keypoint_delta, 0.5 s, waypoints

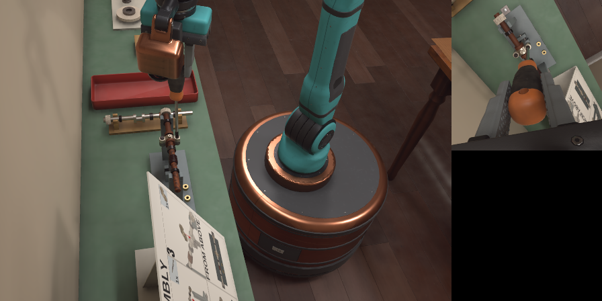R -51 507 639, -1 100 0, 99 1 -16, 31. Camera 1684, 6 75 66, 100 -8 0

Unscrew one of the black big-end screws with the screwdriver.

R496500499538501475465500521
